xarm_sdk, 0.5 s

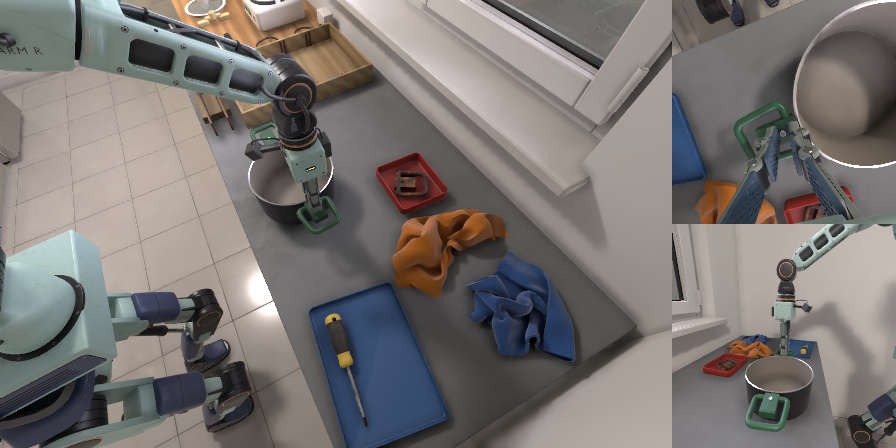R 558 -13 116, -1 0 -100, 13 99 0, 15. Base. Camera 436 -413 680, 20 49 -85, 87 -49 -7
arm.set_servo_cartesian([558.3, -12.6, 115.9, -180.0, -0.3, 172.3])
arm.set_gripper_position(92)
base.move(0.0, 0.0, 0.0)

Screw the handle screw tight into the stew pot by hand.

arm.set_servo_cartesian([559.0, -12.5, 116.9, -180.1, -0.2, 236.0])
